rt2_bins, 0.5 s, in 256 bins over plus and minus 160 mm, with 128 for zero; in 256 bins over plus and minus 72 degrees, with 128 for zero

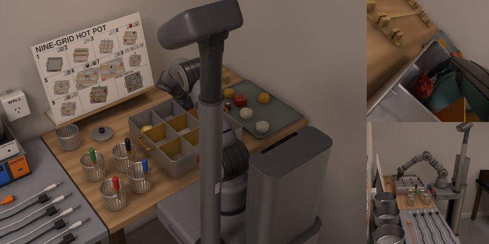R 515 -193 34, 0 0 -100, 1 -100 0, 33, tips 13 8 104, 13 71 105, 5 36 59. Base. Camera -649 624 1109, 65 -44 -62, -58 -81 -3

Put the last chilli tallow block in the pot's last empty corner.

0 128 128 155 128 128 128 149 128 128 128 128 128 128 128 128 129 128 128 128
